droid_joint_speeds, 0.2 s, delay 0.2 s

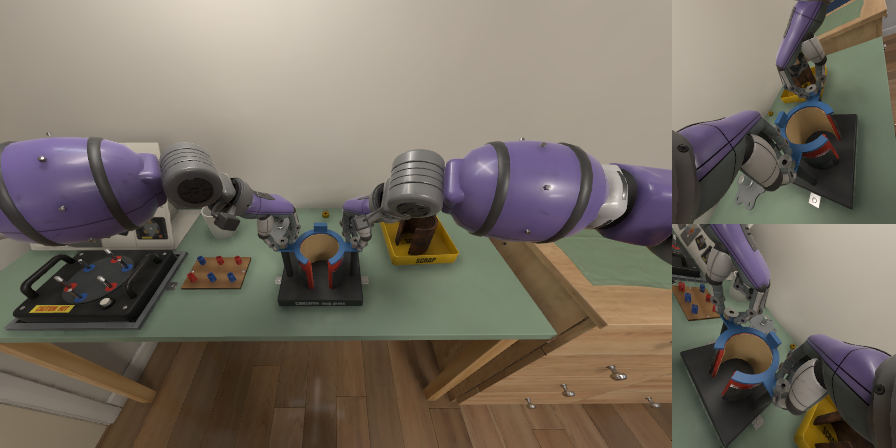R joints 116 41 -94 115 56 -63 57, 512 -44 952, 0 0 -100, 90 45 0, 17, tips 15 31 124, 25 63 125, 6 64 125, -10 41 57. L joints 119 54 -99 112 78 -48 17, 513 117 951, -1 1 -100, -70 71 1, 17, tips 16 -31 124, 24 -63 125, 6 -62 125, -10 -41 58. Torso joints 417. Base. Head 0 42. Camera 175 0 1304, 74 0 -67, 0 -100 0

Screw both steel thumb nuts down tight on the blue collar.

[-0.01, -0.60, 0.04, -0.26, 0.01, -1.32, 1.73, 0.98, -0.001, -0.007, 0.002, 0.000, 0.006, 0.002, 0.000, 0.000, 0.000, 0.000, 0.011, -0.005, -0.26, -0.41, 0.42, -0.93, 1.26, -1.01, -2.61, 0.98, 0.003, 0.004, 0.001, 0.001, 0.002, -0.003, 0.000, 0.003, -0.003, -0.005, -0.004, -0.003, -0.005, 0.000, 0.000, 0.00, 0.00, 0.00]
